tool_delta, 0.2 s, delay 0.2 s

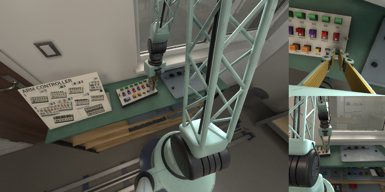R 66 603 516, 0 100 -1, 89 0 45, 13. Base. Camera 1495, 0 82 58, 100 0 0

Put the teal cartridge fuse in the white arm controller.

R500500511500500500487 B500500500
